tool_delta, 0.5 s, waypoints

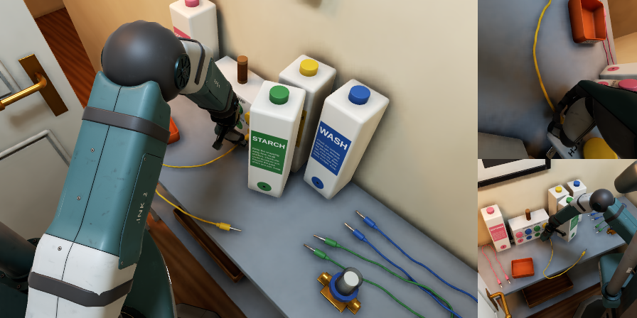R 0 729 598, 60 80 -2, -61 47 64, 0, tips 18 38 105, 19 52 107, 7 44 70. Base. Camera 760, -1 80 60, 100 1 0

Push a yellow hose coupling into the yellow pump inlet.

R488500504500500500501t501512493i502489494m500500494 B500500500
